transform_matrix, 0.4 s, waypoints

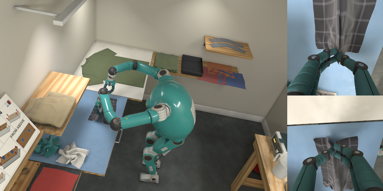R 543 -139 889, 10 0 -100, -100 -1 -10, 0, tips 0 -10 145, 12 4 146, -12 4 147. L 546 152 890, 11 -1 -99, -99 1 -11, 0, tips 0 10 145, 12 -2 146, -12 -2 145. Base. Camera 168 1560 2351, 3 -77 -64, -98 -14 13
right matrix: 0.009 -0.995 0.098 0.543 -1.000 -0.009 -0.001 -0.139 0.002 -0.098 -0.995 0.889; gripper: 0.000; thumb: 0.000 -0.010 0.145; index: 0.012 0.004 0.146; middle: -0.012 0.004 0.147
left matrix: -0.008 -0.994 0.109 0.546 -1.000 0.008 -0.007 0.152 0.006 -0.109 -0.994 0.890; gripper: 0.000; thumb: 0.000 0.010 0.145; index: 0.012 -0.002 0.146; middle: -0.012 -0.002 0.145
base: 0.000 0.000 0.000

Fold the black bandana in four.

right matrix: 0.003 -0.984 0.181 0.521 -1.000 -0.005 -0.008 -0.141 0.009 -0.181 -0.984 0.939; thumb: 0.000 0.006 0.138; index: 0.012 -0.008 0.141; middle: -0.012 -0.010 0.140
left matrix: -0.009 -0.981 0.196 0.522 -1.000 0.009 -0.002 0.153 0.000 -0.196 -0.981 0.940; thumb: 0.000 -0.003 0.139; index: 0.012 0.009 0.141; middle: -0.012 0.007 0.141
